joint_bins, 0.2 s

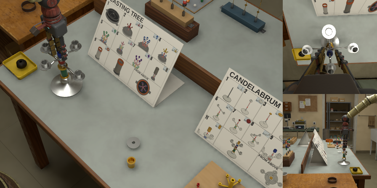R joints 8 14 30 86 0 51 -18, 614 -81 201, 0 0 -100, 16 -99 0, 38. Torso joints 245. Camera 201 -1184 1382, 37 50 -78, 81 -58 1

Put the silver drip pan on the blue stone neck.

128 128 128 128 128 129 128 74 128
